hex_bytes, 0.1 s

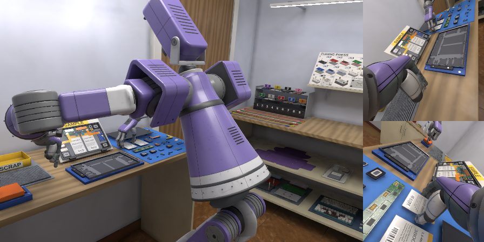R -263 497 1342, 0 100 0, -68 0 -74, 56, tips 15 10 124, 24 81 126, 6 82 125, -10 40 66. L -454 439 930, 0 100 0, 5 0 -100, 0, tips 21 -44 80, 17 -46 124, 7 -43 74, -10 -40 66. Base. Camera 1316, 1 25 97, 100 -5 0

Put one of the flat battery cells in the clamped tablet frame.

80080080080080080092E7FF83E7FA8008008007FF7E67FB8008007EF800800800800800800FFF800800800800800800800800800800800800800800800
